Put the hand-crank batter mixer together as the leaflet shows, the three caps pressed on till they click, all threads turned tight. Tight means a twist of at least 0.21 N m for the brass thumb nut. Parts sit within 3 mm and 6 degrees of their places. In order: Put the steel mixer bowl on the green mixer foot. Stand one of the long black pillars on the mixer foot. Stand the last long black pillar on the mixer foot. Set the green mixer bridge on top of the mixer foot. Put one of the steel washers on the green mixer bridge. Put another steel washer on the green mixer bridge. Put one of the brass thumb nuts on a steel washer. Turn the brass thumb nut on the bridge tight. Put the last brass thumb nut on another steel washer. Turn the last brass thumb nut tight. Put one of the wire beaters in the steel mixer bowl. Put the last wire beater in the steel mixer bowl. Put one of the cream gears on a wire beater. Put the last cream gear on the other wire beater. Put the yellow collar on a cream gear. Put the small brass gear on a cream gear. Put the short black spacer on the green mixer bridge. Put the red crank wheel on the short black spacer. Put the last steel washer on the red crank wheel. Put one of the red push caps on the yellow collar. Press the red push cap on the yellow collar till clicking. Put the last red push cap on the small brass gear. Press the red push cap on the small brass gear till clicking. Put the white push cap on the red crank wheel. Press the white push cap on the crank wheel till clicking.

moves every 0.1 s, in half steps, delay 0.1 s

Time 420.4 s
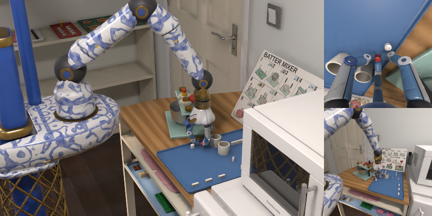C527 R526732635500600500467500594017t500484647i515508647m486508647e478604635

Rt500505500i495498500m504497500
Rt500501499i498499499m501499499
Rt500505497i492496496m507496496
R500502500t500510494i487492491m513492491
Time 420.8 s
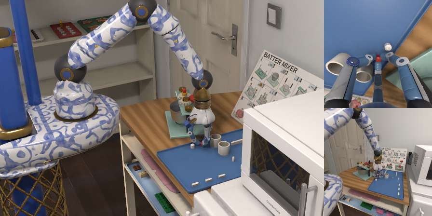C527 R526732635500600500467500594012t500486647i513507647m488507647e478604635

Rt500513493i484491489m516491489
Ri485491491m516491490
Rm515492491
hold
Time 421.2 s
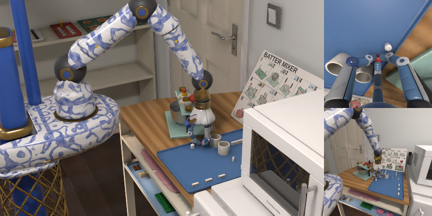C527 R526733635500600500467500594009t500488646i512507646m489506646e478604635

hold
R500488500
R500474500
R498454500500502500500
R498440502500504500500
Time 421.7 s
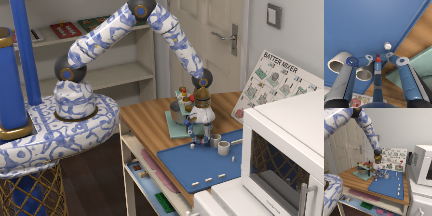C527 R526730635500600500467500594009t500488646i512507646m489506646e477603635

R497426512500512500500
R494416525500522500500
R488414539500530500500
R485420551500532500500
